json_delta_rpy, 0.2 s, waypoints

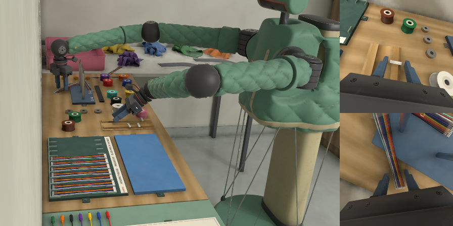R 999 -464 802, -5 -5 -100, -69 72 0, 41. L 786 -36 808, 76 -6 -64, -8 -100 0, 44. Base. Camera 1077 1688 1545, -28 -89 -37, -96 26 9

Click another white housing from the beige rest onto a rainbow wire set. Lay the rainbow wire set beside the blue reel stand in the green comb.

{"right": {"position": {"x": -0.2, "y": 0.3, "z": -3.4}, "rotation": {"roll": -0.4, "pitch": 0.3, "yaw": 0.2}}, "left": {"position": {"x": 1.8, "y": -0.3, "z": -3.4}, "rotation": {"roll": 0.0, "pitch": -0.1, "yaw": 0.0}}}
